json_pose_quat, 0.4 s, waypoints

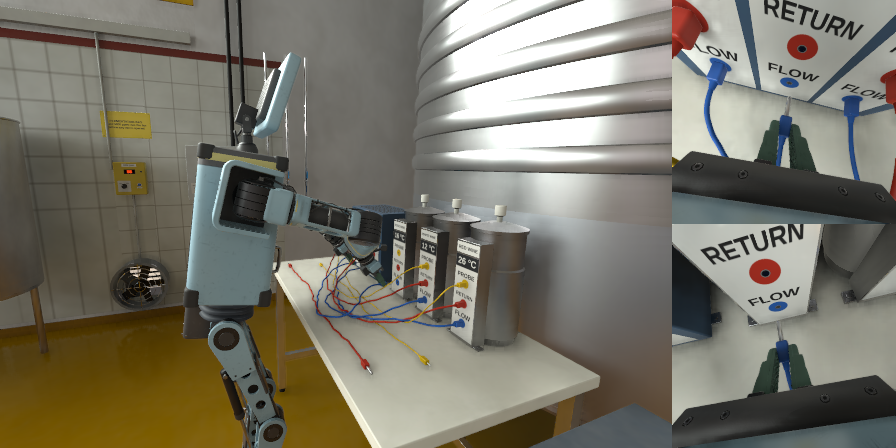R 544 15 67, 56 -1 -83, -1 -100 0, 15. L 544 323 67, 57 1 -82, 2 -100 0, 15. Base. Camera -92 -1095 546, 35 92 -18, 93 -36 1
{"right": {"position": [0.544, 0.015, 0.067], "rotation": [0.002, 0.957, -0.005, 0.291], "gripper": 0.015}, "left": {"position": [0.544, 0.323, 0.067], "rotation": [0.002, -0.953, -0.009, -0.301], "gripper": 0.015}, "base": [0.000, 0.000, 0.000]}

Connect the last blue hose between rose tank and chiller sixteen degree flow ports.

{"right": {"position": [0.550, 0.012, 0.068], "rotation": [0.003, 0.956, -0.005, 0.292], "gripper": 0.000}, "left": {"position": [0.550, 0.326, 0.068], "rotation": [0.003, -0.955, -0.009, -0.297], "gripper": 0.000}}
